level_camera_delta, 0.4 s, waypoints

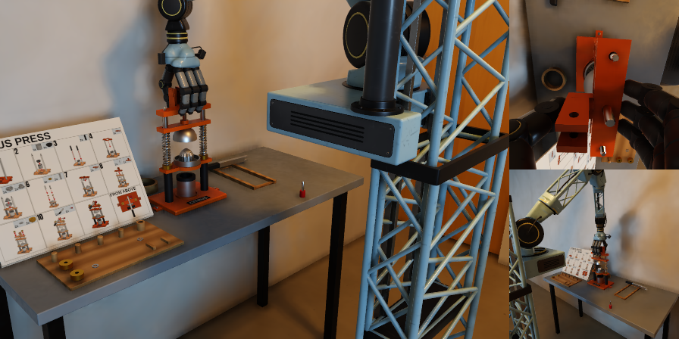R -213 330 1476, 2 100 -2, 71 -3 -70, 66, tips 0 -46 176, 30 44 178, 0 43 178, -30 43 178. Base. Camera 629, 0 34 94, 100 -1 0

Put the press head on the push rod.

R500500500500500500513t500492500i500508500m500508500r500508500
